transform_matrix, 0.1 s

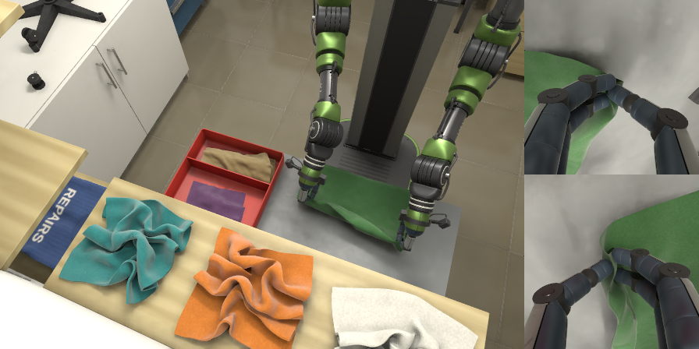R 561 -125 66, 16 0 -99, -98 14 -16, 0, tips 0 -7 143, 12 8 145, -12 8 145. L 608 177 85, 24 0 -97, 96 13 24, 0, tips 0 5 143, 12 -4 145, -12 -7 146. Base. Camera 1068 25 1183, -42 -25 -88, -38 92 -8
right matrix: -0.135 -0.977 0.164 0.561 -0.991 0.137 -0.003 -0.125 -0.020 -0.163 -0.986 0.066; gripper: 0.000; thumb: 0.000 -0.007 0.143; index: 0.012 0.008 0.145; middle: -0.012 0.008 0.145
left matrix: -0.124 0.963 0.238 0.608 0.992 0.127 0.001 0.177 -0.030 0.236 -0.971 0.085; gripper: 0.000; thumb: 0.000 0.005 0.143; index: 0.012 -0.004 0.145; middle: -0.012 -0.007 0.146
base: 0.000 0.000 0.000

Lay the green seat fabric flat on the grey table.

right matrix: -0.135 -0.972 0.194 0.572 -0.991 0.136 -0.005 -0.125 -0.021 -0.193 -0.981 0.054; thumb: 0.000 -0.005 0.142; index: 0.012 0.005 0.144; middle: -0.012 0.006 0.144
left matrix: -0.115 0.958 0.263 0.624 0.993 0.118 0.003 0.178 -0.028 0.261 -0.965 0.068; thumb: 0.000 0.003 0.142; index: 0.012 -0.003 0.144; middle: -0.012 -0.003 0.144
